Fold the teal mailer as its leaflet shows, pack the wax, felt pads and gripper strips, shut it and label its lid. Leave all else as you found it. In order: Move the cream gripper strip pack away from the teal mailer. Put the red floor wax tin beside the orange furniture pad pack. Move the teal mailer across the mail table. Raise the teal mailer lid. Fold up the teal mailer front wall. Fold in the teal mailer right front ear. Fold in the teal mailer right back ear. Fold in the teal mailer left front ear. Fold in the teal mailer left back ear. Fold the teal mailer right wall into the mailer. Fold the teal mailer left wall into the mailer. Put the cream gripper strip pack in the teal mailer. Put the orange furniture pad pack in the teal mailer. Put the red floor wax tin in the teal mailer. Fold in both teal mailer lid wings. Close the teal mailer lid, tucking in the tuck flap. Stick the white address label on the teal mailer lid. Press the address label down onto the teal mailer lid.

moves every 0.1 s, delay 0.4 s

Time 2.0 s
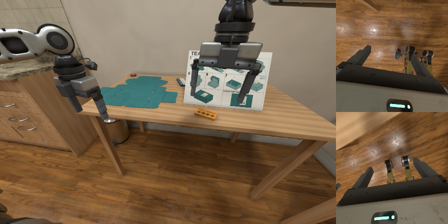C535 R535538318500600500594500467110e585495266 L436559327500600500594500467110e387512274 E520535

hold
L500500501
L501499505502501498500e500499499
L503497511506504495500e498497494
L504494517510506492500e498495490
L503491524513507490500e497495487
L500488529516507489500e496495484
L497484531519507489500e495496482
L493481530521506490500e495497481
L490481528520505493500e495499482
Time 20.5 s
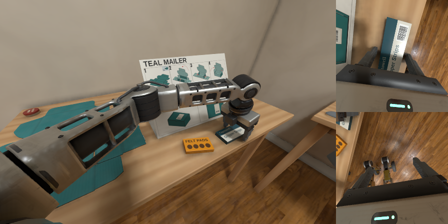C535 R586544270503600508594500467110e628512213 L573585333527595514546500411078e487539313 E520535

L466468488501495499500e465484513
L455471483501492498503e457487514
L444475481501490498500e451489512
L438476479501488498500
L436479479501487498500
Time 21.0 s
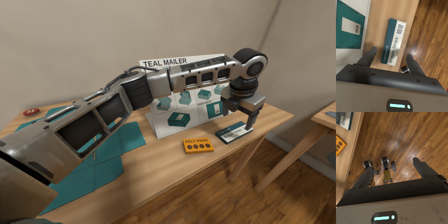C535 R586545270503600508594500467110e628513213 L563565329528595516550500413082e477530317 E520535

L437482481501486499500
L439486484501486499500
L442488488501486499500
L442490495501484499500
L441490502500483500500e446488484
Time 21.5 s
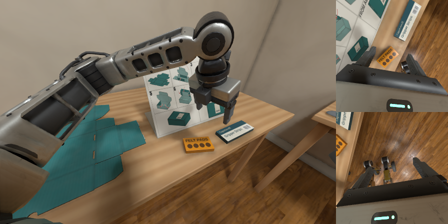C535 R586543270503600508594500467110e628512213 L531552318527593525568500427085e450524320 E520535

L439491507500482500500e443488478
L438491511501481499500e445497474
L437493514501481500500
L436494516501480500500
L437495516502480500500
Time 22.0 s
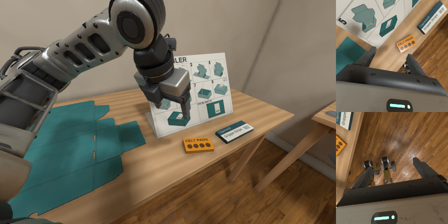C535 R586544270503600508594500467110e628512213 L499546316520592535586500450085e422520313 E520535

L438497516502481500500
L439499516502482500500
L440501516502482501500
L440503516502482501500
L441505517503481501500
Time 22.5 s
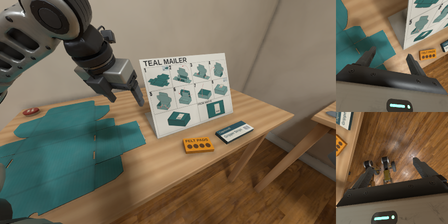C535 R586544270503600508594500467110e628512213 L466543324508590543599499483085e397526295 E520535

L441507518503481501500
L441508519503482501500
L441509520503482501500
L441510520503482501500
L442511520502484501500
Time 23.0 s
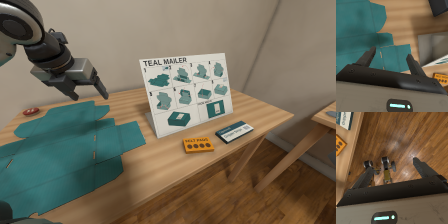C535 R586544270503600508594500467110e628512213 L433545332492588546599500517085e384532275 E520535

L442511519502485501500
L442511518503486502500e497503489
L442511518503488502500e497503492
L443512518503489502500e498501495
L443513518502490502500e500500498
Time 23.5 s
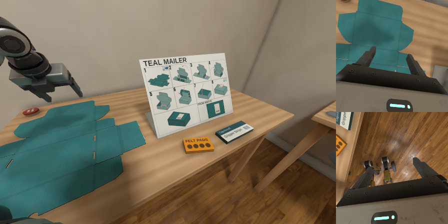C535 R586544270503600508594500467110e628512213 L401551342476586545588500547085e380534262 E520535

L444514517502491501500e499501502
L444515517502492501500
L444516517503492502500
L446518517502493502500
L448518517502494502500
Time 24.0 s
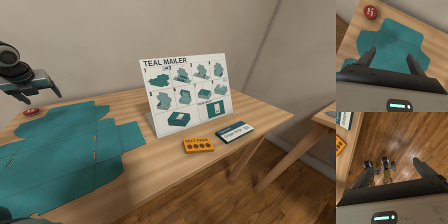C535 R586544270503600508594500467110e628512213 L370558350465584542577500564085e379535260 E520535

L453517515502495502500
L469511510
L487504506501499501500
L498501504
hold
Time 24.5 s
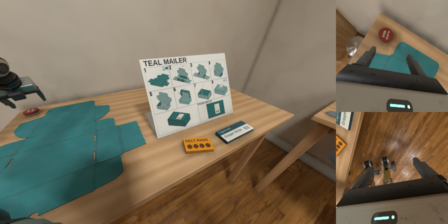C535 R586544270503600508594500467110e628512213 L341567358457582539568500573085e381534267 E520535

hold
hold
hold
L489516506501498501497
L478532511502496502500
L477537514502497502500
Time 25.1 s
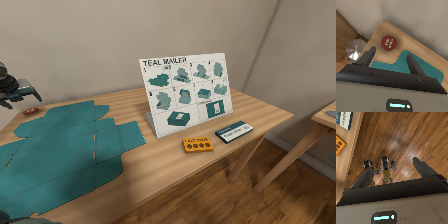C535 R586544270503600508594500467110e628512213 L337568359456581539567500574085e381534269 E520535

L482530513
L489519509
L494509505
hold
hold
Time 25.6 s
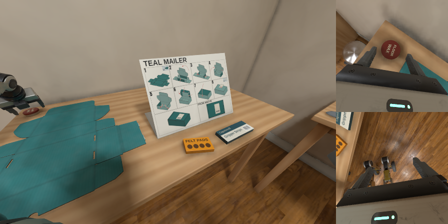C535 R586544270503600508594500467110e628512213 L328581364453579539565500576082e384536277 E520535

hold
L500500500500500500473
hold
hold
L500500500500500500497
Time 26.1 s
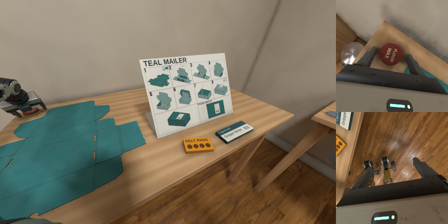C535 R586544270503600508594500467110e628512213 L327584365453579540565500576082e386536279 E520535

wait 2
L503484497
L508469494
L515467491500503500500
L523476489500507500500
L535482486500514500500
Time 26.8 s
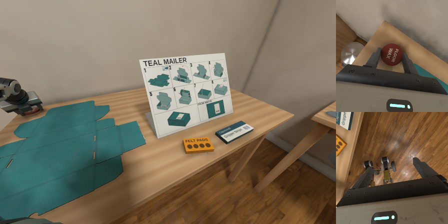C535 R586544270503600508594500467110e628512213 L327582365453579539565500576057e385536278 E520535

Re500500500 L548485483500522500500e488503458
L559488480500529499500
L565490479500534499500
L568491478499536499500
L569492479499536499500e499506471
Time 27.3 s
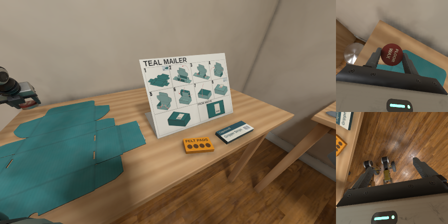C535 R586544270503600508594500467110e628512213 L343568358461579548578501562057e380535262 E520535

L566493480500534499500e500507478
L563493481500532499500e501508486
L561493483500531499500
L561494483500532499500
L562495483499532499500
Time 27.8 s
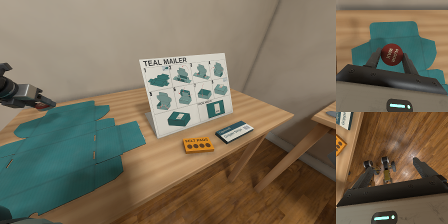C535 R586544270503600508594500467110e628512213 L378563347497579561600501505057e378537244 E520535

L562494483499532500500e499504508
L561494483500532500500e499504512
L560495482500531499500e500503517
L560496481500529499500
L559499480500528499500
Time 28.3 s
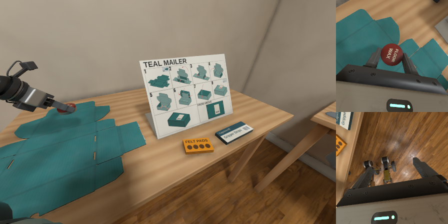C535 R586545270503600508594500467110e628513213 L407561339527579555589500455057e378540241 E520535

L558501477499527499500
L557501475499526499500
L557503474500525500500
L557505473500525500500
L556507473500524499500
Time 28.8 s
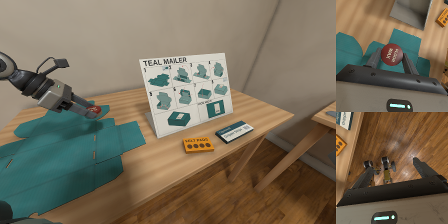C535 R586544270503600508594500467110e628512213 L442559328554579530549500413057e378539253 E520535

L553508473500522499500
L550509474500519499500
L548509476500516500500
L546510478500512500500e521493539
L544511480500509500500e524492539
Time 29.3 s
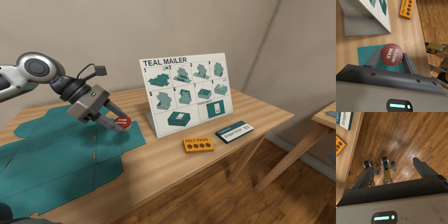C535 R586544270503600508594500467110e628512213 L470561315561579506509500400057e381536267 E520535

L541513481500507499500e527494536
L538517482500506499500e527497533
L531520486500504500500
R500500500 L523523490500503500500
L514527494
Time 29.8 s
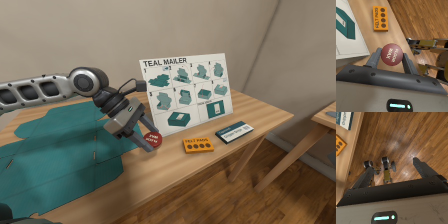C535 R586544270503600508594500467110e628512213 L497568302560579489483500401057e394532293 E520535

L507528497
L503520499
L501510501500500500521
hold
hold
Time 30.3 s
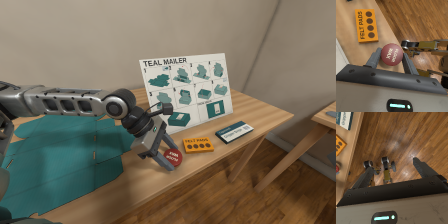C535 R586544270503600508594500467110e628512213 L508581297560579486478499402057e403535303 E520535

hold
L499497500500499500503
L494482501
L489467503500500500504
L482461506501498501500
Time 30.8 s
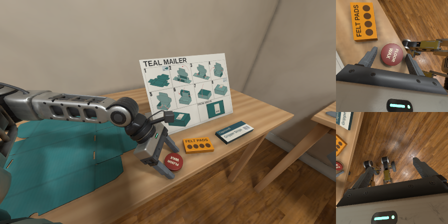C535 R586544270503600508594500467110e628513213 L509584298560579486478499402078e404536303 E520535

L476462509501493503507
L466465514500483507500
L460469520500474511505
L459473522499470512500
L462476521498470512505
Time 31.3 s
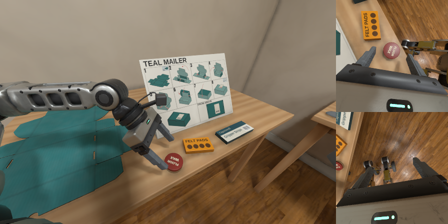C535 R586544270503600508594500467110e628513213 L501568300559580490483500401092e397531296 E520535

L466479519497471512500
L469482518496473511504e502489500
L472484518495473511500
L474486516494473510504
L477489514494475509500
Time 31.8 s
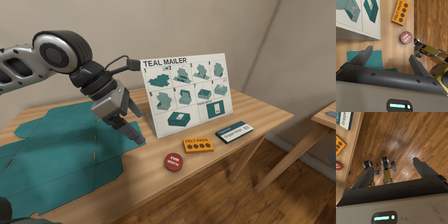C535 R586544270503600508594500467110e628513213 L480554310540591513534499406102e391527289 E520535

L481491513494478508500
L489495509496485506500
L495499504498493503500
L498500501
hold
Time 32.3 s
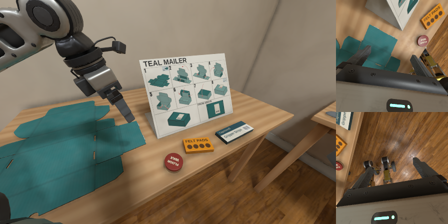C535 R586544270503600508594500467110e628513213 L468547317519597517570499429110e393523290 E520535

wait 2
B495500502
B487500506
B477500511
B469500516
B460499519
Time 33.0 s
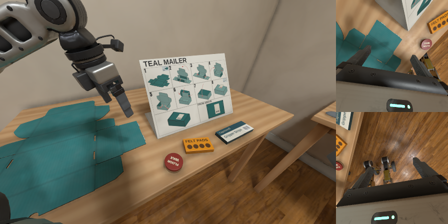C535 R586544270503600508594500467110e628513213 L466547319513598516577500436110e395522291 E520535

B453499523
B446499526
B441498529
B436498531
R500500500 B433498533
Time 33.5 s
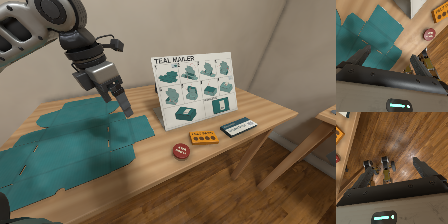C535 R586544270503600508594500467110e627512212 L466547319513598515577500436110e393522288 E520535

L499500499500499500500 B431498533
B430498534
B430498534
B432498533
B435498531
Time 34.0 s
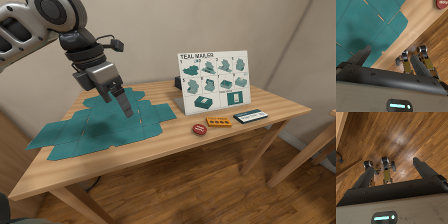C535 R586544270503600508594500467110e628512213 L466547319513598516577500436110e395522292 E520535

B439498529
B445498527
B451499524
L501500501 B458499521
B466500517
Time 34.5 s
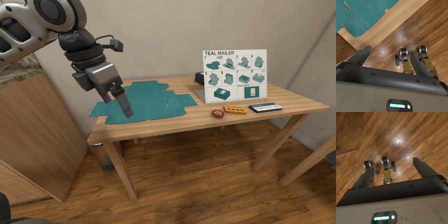C535 R586544270503600508594500467110e627512212 L466547318513598516577500437110e393522288 E520535

R501500500 L501500501 B475500512
B485500507
B494500504
B504500508
B514500521
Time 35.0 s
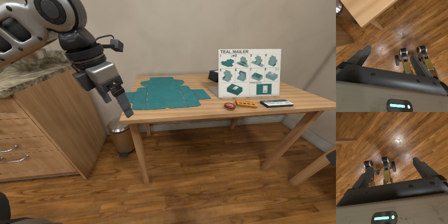C535 R586544270503600508594500467110e628513213 L466546319513598516577500437110e394522291 E520535

B524501537
B533501551
L499501500 B540502561
R500501501 B545503568
R499500501 B546503571
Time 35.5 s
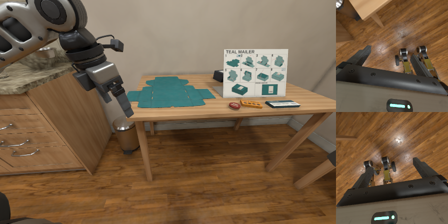C535 R586544270503600508594500467110e629513217 L466546319513598516577500437110e394522292 E520535

R499500501 B545503569
B541503563
B535502554
B527501542
B517500527
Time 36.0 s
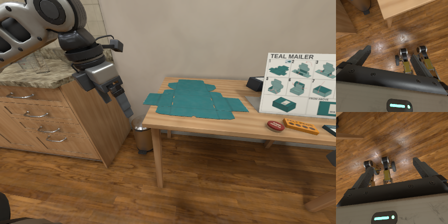C535 R586544270503600508594500467110e629512219 L466547318513598516577500437110e394522291 E520535

B507500511
R500499498 L501499500
hold
hold
hold
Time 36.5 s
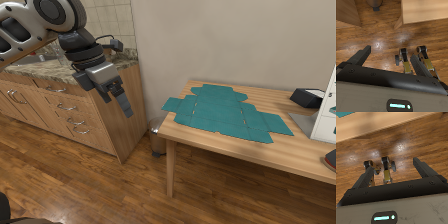C535 R586545270503600508594500467110e628512213 L466547318513598515577499437110e395522292 E520535

hold
E491500
E467502
E436503
E412504
E407504
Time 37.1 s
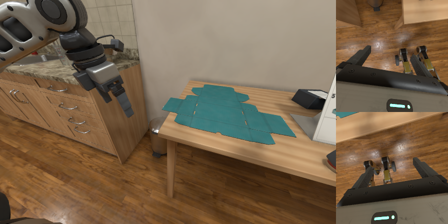C535 R586544270503600508594500467110e628512213 L466547319513598516578500437110e395522292 E520535

E425504
hold
hold
hold
hold
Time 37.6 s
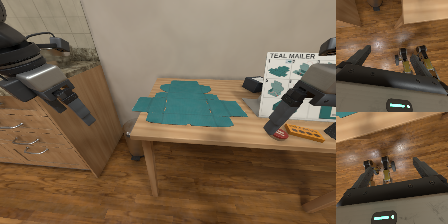C536 R565544296500600508600500503110e625512258 L435546299507598519595500468110e379521249 E499536

hold
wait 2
R482502524504500500500
R464504549507500501500
R456506558508500501500e464484538
R458507556508500501500e463487534
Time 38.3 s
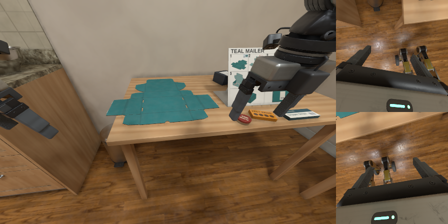C536 R557544303499600508599500514110e620512271 L428546291505598520598500479110e377521236 E493536

R460508553509500502500e463491530
R461509552509500502500
R463510549508500501500
R466511547507500501500
R468511544507500501500
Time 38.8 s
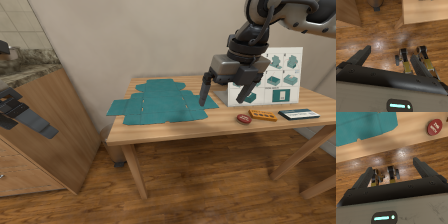C536 R538547327498598520599500514110e602505289 L428546291505598520598500479110e377521236 E493536

R469512542507500501500
R471513540507500501500
R473514537506500501500
R476514534506500501500e470507511
R478515532506499501500
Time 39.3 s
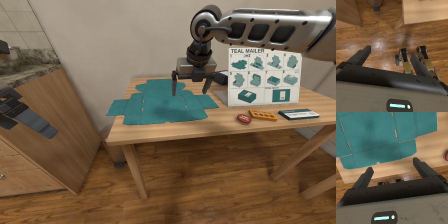C536 R519552351496595532599500513110e583507301 L428546291505598520598500479110e377521236 E493536

R480515530505500501500
R482516528504500501500
R483517525504500501500
R486517522
R488517519503500500500
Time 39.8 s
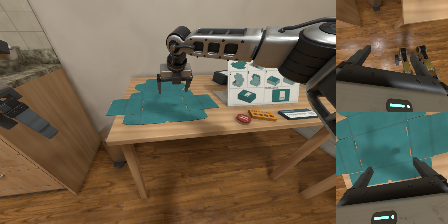C536 R506560370495591541599500514110e567512307 L428546291505598520598500479110e377521235 E493536

R490517516
R493518514502500500500
R495519512
R497521509
R499522507 L501500504500499498500
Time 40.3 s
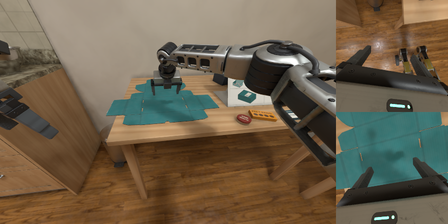C536 R498569381494589545599500514110e554520309 L428546291505598520598500479110e377521235 E493536

R499522505 L506500524501494486500
R500520504 L511499546501489473500
R500517502 L512499556502487468500
R500512500 L512498556502487468500
R500512499 L510498554502488469500
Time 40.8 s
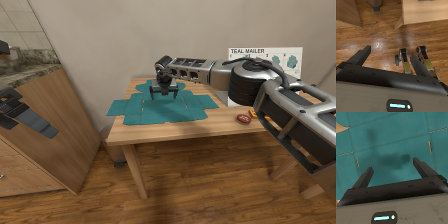C536 R496580387494588546599500514110e549527310 L428546293508598520598496480110e377522236 E493536

R499514496499500500500 L509498553502488472500
R497514480 L507499546502490476500e504506514
R494514460498499500500 L507499539502491479500
R491515445 L506498537502492481500
R491515440 L505499539502492481500
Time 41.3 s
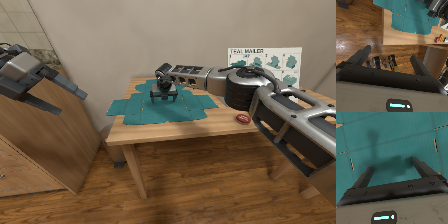C536 R496584388494588548599500514110e549529310 L434545319550582529586448499110e378526242 E493536

R491515437495499499500 L505500541501492480500
R491515439 L504501539501492481500
R492515443494498499500e503492498 L503501537501493484500
R493515446 L502502535501494487500
R494515449 L503503532501495489500
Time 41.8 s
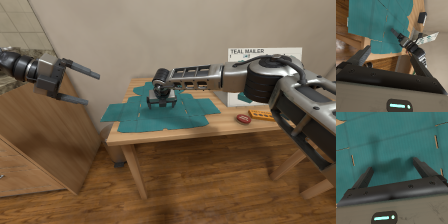C536 R493584367493586551599500514110e561521310 L437545343573554542556417509110e381532252 E493536

R494515453 L502505529501496491500
R495515457495499499500 L501506527501497493500
R496515461 L501506524500498495500e515513518
R497515465 L500510522e516513516
R497515468 L496521520
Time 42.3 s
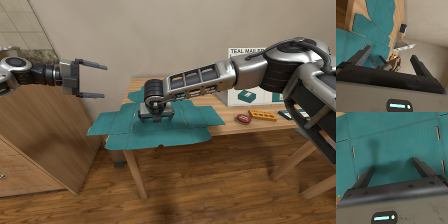C536 R489584342492586550599500515110e562515308 L438545361579533551531406512110e387538263 E493536

R497515472495498499500 L492530518500499500500
R498515477 L489538515
R499515481 L489536512
R499515484 L494521506
R499515486 L498506502
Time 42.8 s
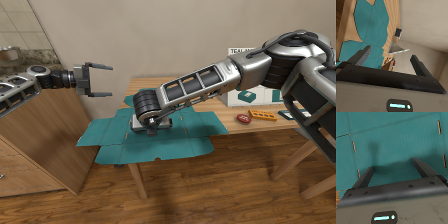C536 R487584327492586550599500516110e559513308 L437552373580528553525404513110e395545273 E493536

hold
hold
hold
R501514493
hold
